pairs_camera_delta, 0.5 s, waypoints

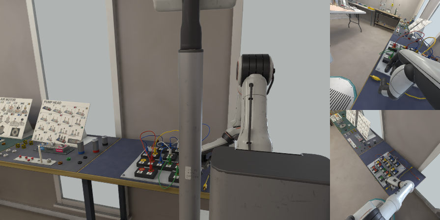R 188 308 1109, -12 99 -4, -95 -11 28, 12, tips 25 43 155, 25 91 157, 9 62 105, -14 57 94, -30 56 84. Base. Camera 1477, -2 -97 -26

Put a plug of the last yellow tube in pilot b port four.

position x=-6 y=+48 z=-21 rotation rx=-0.1 ry=+0.5 rz=+0.1 grip=-1 thumb thumb_x=+0 thumb_y=+0 thumb_z=+0 index index_x=+0 index_y=+0 index_z=+0 middle middle_x=+0 middle_y=+0 middle_z=+0 little little_x=-1 little_y=+0 little_z=+0 | base forward=+0 left=+0 turn_left=+0.0
